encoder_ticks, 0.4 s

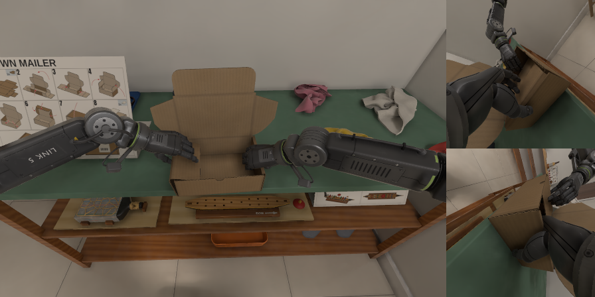R joints 76 54 -91 112 76 -34 -41, 518 -107 19, 50 3 -87, -1 100 2, 9, tips 11 26 105, 18 49 104, 4 47 105, -10 52 102, -23 51 91. L joints 71 55 -75 109 -79 48 128, 501 107 74, 30 -16 -94, 4 99 -16, 50, tips 13 -14 105, 18 -88 104, 3 -64 105, -10 -65 102, -23 -67 91. Torso joints 596. Base. Head -2 45. Camera 134 -3 488, 70 -2 -71, -3 -100 0
2910,2659,1015,3320,2910,1656,1586,9,11,26,105,18,49,104,4,47,105,-10,52,102,-23,51,91,2859,2671,1197,3286,1150,2596,3499,50,13,-14,105,18,-88,104,3,-64,105,-10,-65,102,-23,-67,91,596,0,0,2048,2029,2563

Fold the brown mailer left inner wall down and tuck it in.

2907,2659,1014,3311,2936,1664,1552,0,14,46,98,17,43,102,4,43,103,-10,51,102,-23,51,91,2850,2673,1205,3273,1183,2597,3491,0,17,-53,90,17,-58,105,3,-54,102,-10,-67,102,-23,-69,91,596,0,0,2048,2030,2563
